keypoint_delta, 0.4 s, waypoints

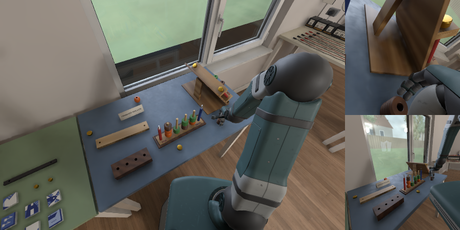R 293 715 481, 0 100 0, 26 0 97, 52, tips 15 13 124, 24 80 125, 7 80 125. Base. Camera 1530, 0 81 59, 100 0 0

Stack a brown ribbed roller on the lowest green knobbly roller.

R500500500503500510498500491t500505500i500495500m500495500 B500500500
